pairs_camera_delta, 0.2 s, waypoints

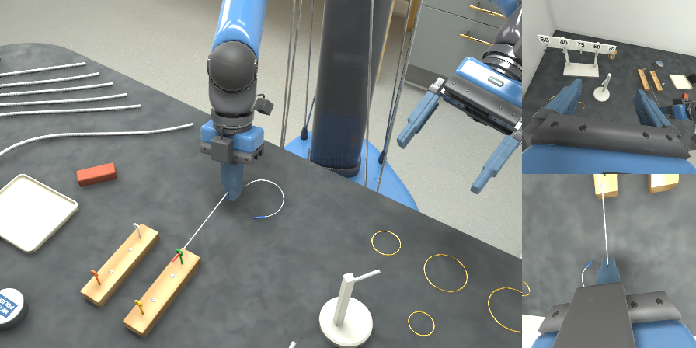R -50 29 885, -3 87 49, -90 -24 36, 0. L 224 -18 627, -60 80 -1, -74 -55 39, 94. Camera 734, 0 -65 -76

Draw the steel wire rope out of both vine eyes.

R: position x=+19 y=-20 z=+32 rotation rx=+1.5 ry=+0.4 rz=-1.0 grip=-1 | L: position x=+1 y=-3 z=+0 rotation rx=-0.2 ry=-0.1 rz=+0.1
